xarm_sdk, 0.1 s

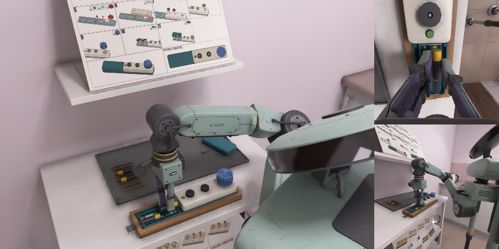R 520 15 919, -10 4 -99, -93 34 10, 13. Base. Camera 38 475 1611, 56 -62 -55, -73 -68 1
arm.set_servo_cartesian([520.4, 15.5, 919.3, 174.0, 0.1, -110.1])
arm.set_gripper_position(95)
base.move(0.0, 0.0, 0.0)

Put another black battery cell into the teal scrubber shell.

arm.set_servo_cartesian([520.0, 15.5, 917.3, 174.0, 0.1, -109.3])
arm.set_gripper_position(66)
